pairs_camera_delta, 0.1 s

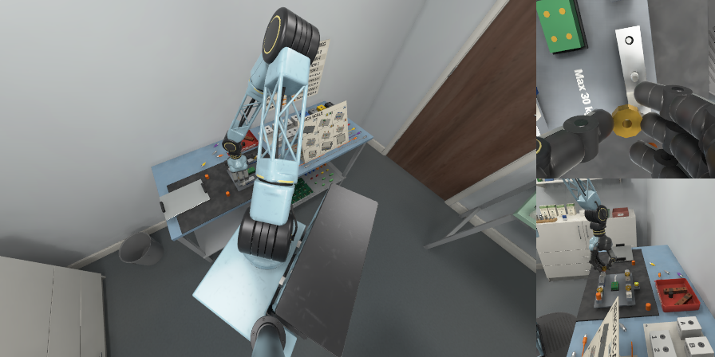R -165 -16 1057, 0 57 82, 31 78 -55, 23, tips 0 -23 176, 30 16 177, 0 23 179, -30 15 177. Base. Camera 968, 0 -57 -82

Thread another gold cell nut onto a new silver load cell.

position x=+20 y=+0 z=+4 rotation rx=+0.0 ry=-11.1 rz=-15.9 grip=-15 thumb thumb_x=+0 thumb_y=+6 thumb_z=-2 index index_x=+0 index_y=+0 index_z=+0 middle middle_x=+0 middle_y=-12 middle_z=-3 ring ring_x=+0 ring_y=+0 ring_z=+0 | base forward=+0 left=+0 turn_left=+0.0
